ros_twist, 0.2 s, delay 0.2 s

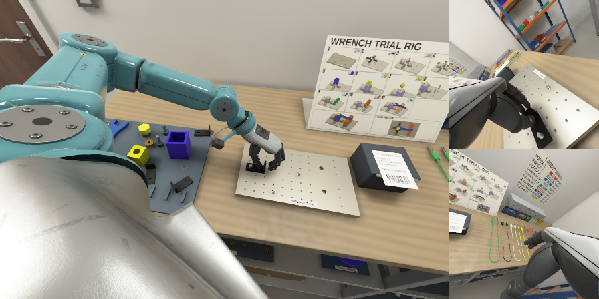R 537 -279 345, 1 1 -100, 100 0 1, 96, tips 15 -12 123, 21 106 124, 4 106 125. L 418 248 42, 6 -9 -99, -59 80 -11, 16, tips 15 -31 124, 21 -63 125, 4 -62 125. Base. Head 50 50. Camera 105 59 518, 42 49 -76, 76 -65 0

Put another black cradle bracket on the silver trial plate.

right_twist: {linear: {x: 0.000, y: 0.000, z: 0.000}, angular: {x: 0.00, y: 0.00, z: 0.00}}
right_gripper: {position: 0.096}
right_thumb: {thumb_x: 0.000, thumb_y: 0.000, thumb_z: 0.000}
right_index: {index_x: 0.000, index_y: 0.000, index_z: 0.000}
right_middle: {middle_x: 0.000, middle_y: 0.000, middle_z: 0.000}
left_twist: {linear: {x: -0.005, y: 0.005, z: 0.141}, angular: {x: 0.00, y: 0.00, z: -0.04}}
left_gripper: {position: 0.020}
left_thumb: {thumb_x: 0.000, thumb_y: 0.005, thumb_z: 0.000}
left_index: {index_x: 0.000, index_y: -0.005, index_z: 0.000}
left_middle: {middle_x: 0.002, middle_y: -0.005, middle_z: 0.000}
cmd_vel: {linear: {x: 0.000, y: 0.000}, angular: {z: 0.00}}
head: {pan: 0.00, tilt: 0.00}
